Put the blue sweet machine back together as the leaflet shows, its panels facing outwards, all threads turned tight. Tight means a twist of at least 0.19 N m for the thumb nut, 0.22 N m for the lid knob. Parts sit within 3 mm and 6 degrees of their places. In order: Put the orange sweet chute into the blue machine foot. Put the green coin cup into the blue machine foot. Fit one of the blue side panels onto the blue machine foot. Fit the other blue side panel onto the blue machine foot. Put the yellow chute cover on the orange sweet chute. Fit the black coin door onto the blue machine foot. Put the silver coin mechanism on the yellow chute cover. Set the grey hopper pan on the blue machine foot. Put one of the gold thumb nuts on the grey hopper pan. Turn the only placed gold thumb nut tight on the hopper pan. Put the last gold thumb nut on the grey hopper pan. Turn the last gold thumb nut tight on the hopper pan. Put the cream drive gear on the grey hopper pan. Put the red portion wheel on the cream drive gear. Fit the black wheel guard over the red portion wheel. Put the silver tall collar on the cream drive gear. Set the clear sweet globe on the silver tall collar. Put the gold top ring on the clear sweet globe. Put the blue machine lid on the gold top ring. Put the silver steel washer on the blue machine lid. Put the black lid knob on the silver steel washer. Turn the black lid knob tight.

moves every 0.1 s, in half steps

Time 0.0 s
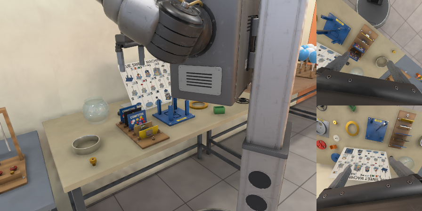C522 R503527545500600500445500416110e565449548 L473546458500600500445500416110e437462409

R500502500500500500460 L500502500
R503516506501500503460 L488500489502490501500e496490482
R509536521504500505460 L471496473503474499500e491478454
R517562536507500508460 L448490449504456500500e475480420
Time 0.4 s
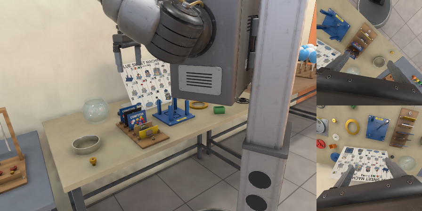C522 R504532548498600502445500416083e566451550 L469545455500600501454501411110e437460406

R526580548508500511462 L431486433507444499500e470478395
R534592555507500513500 L421486419509438500500e472478378
R539594558507498513500e558580552 L420486416508438502500
R546592561508498511500e564590550 L422486413505442503500
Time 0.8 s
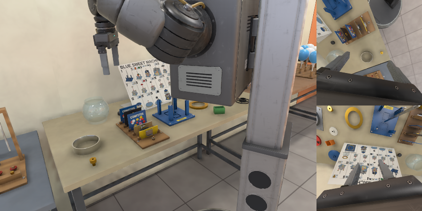C522 R511549558490599506446500416053e576464559 L454542440498600506494506400110e431456383

R550588563506500510500e567586541 L423486411505444503500
R555586562507500508500e572590534 L422486408505446503500e497496378
R559584559507500508500e579592527 L422486408504448505500e511492383
R565580556505500507500e584596518 L425484407503450506500e522486392
